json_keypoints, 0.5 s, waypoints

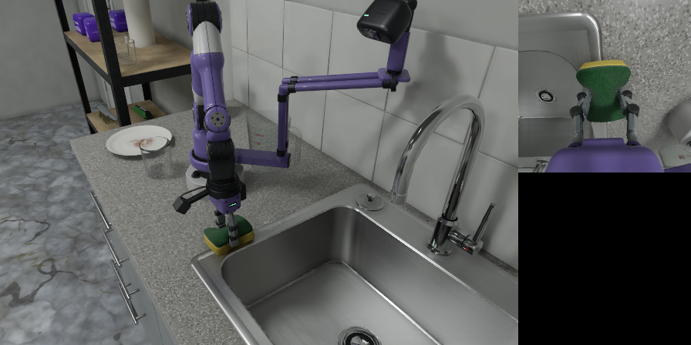R 208 90 932, 0 1 -100, -70 -71 -1, 40. Camera 810 286 1491, -82 -17 -54, -20 98 -1
{"arm": {"points": [207.6, 88.8, 1052.3, 228.5, 111.1, 932.5, 186.5, 68.8, 932.1]}}

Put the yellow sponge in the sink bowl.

{"arm": {"points": [222.8, 105.6, 1096.7, 243.4, 126.2, 976.8, 202.9, 85.6, 976.6]}}
